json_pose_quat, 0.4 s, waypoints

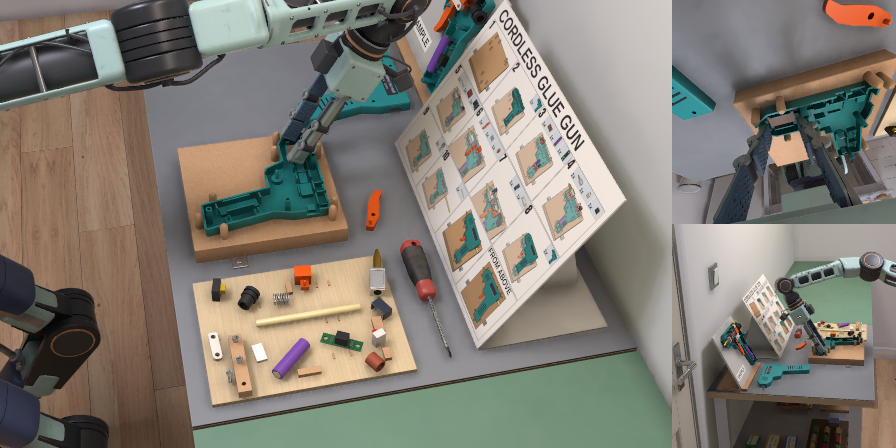R 557 41 884, -50 0 -87, -1 -100 0, 41. Base. Camera 338 -1027 1880, 17 66 -73, 97 -23 3
{"arm": {"position": [0.557, 0.041, 0.884], "rotation": [0.000, 0.966, -0.007, -0.259], "gripper": 0.041}, "base": [0.000, 0.000, 0.000]}

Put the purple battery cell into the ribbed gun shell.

{"arm": {"position": [0.555, 0.033, 0.915], "rotation": [0.000, 0.966, -0.008, -0.258]}}
